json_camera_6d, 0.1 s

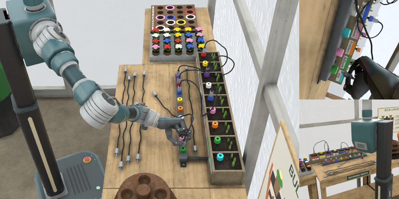R 143 174 1448, 49 79 -38, 87 -39 30, 3, tips 18 33 107, 19 56 108, 7 45 62, -10 43 56, -22 42 51. Base. Camera 1192, -3 -74 -67
{"arm": {"position": [0.143, 0.174, 1.448], "rotation": [-0.084, 0.473, 0.877, 0.870, -0.394, 0.295], "gripper": 0.003, "thumb": [0.018, 0.033, 0.107], "index": [0.019, 0.056, 0.108], "middle": [0.007, 0.045, 0.062], "ring": [-0.010, 0.043, 0.056], "little": [-0.022, 0.042, 0.051]}, "base": [0.000, 0.000, 0.000]}

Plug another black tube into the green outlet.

{"arm": {"position": [0.143, 0.176, 1.452], "rotation": [-0.065, 0.531, 0.845, 0.870, -0.385, 0.309], "gripper": 0.000, "thumb": [0.019, 0.050, 0.095], "index": [0.022, 0.036, 0.095], "middle": [0.007, 0.044, 0.063], "ring": [-0.010, 0.043, 0.056], "little": [-0.021, 0.042, 0.052]}, "base": [0.000, 0.000, 0.000]}
